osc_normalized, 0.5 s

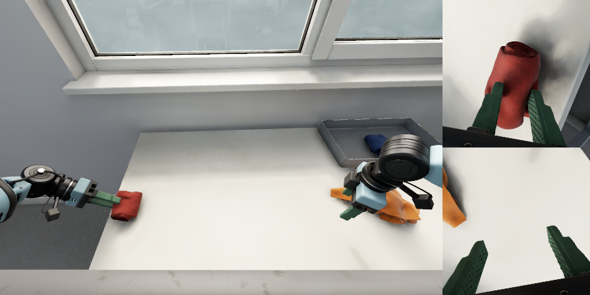R 372 -356 902, 0 0 -100, -87 49 0, 70. L 417 364 810, 1 -74 -67, -3 67 -74, 30. Base. Head 0 48. Camera 156 0 1380, 67 0 -74, 0 -100 0

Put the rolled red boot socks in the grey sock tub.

[0.000, 0.000, 0.000, 0.000, 0.000, 0.000, -0.28, 0.001, 0.056, 0.173, 0.331, 0.009, -0.002, 0.04, 0.000, 0.000, 0.000, 0.000, 0.000]
